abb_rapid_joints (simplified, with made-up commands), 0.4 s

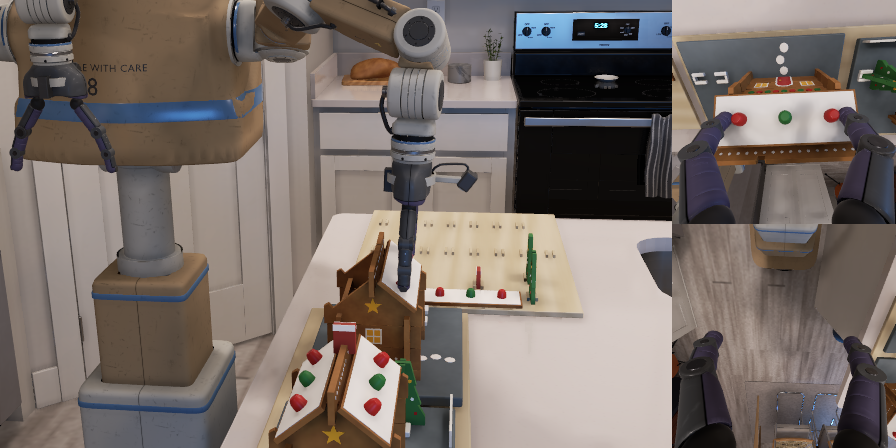R joints 126 -13 -105 79 -73 39 93, 347 7 290, 0 0 -100, 0 100 0, 126, tips 0 -74 146, 0 74 147. L joints 110 12 119 70 67 28 7, 414 522 171, 1 -4 -100, 100 0 1, 114, tips 0 67 147, 0 -64 147. Torso joints 651. Base. Camera 1588 587 604, -94 -13 -30, -13 99 -2
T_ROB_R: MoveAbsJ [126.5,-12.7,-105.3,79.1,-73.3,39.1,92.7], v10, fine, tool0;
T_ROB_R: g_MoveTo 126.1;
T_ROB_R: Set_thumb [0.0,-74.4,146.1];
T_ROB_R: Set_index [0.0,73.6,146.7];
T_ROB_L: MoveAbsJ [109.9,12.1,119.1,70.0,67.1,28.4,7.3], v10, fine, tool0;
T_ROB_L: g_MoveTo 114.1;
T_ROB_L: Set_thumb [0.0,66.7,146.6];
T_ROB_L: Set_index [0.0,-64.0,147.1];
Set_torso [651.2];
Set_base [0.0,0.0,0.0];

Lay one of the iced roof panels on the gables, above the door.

T_ROB_L: MoveAbsJ [109.5,11.9,119.2,70.3,66.9,27.9,7.2], v10, fine, tool0;
T_ROB_L: g_MoveTo 117.1;
T_ROB_L: Set_thumb [0.0,68.8,146.6];
T_ROB_L: Set_index [0.0,-66.2,147.1];
Set_base [0.0,0.1,0.0];
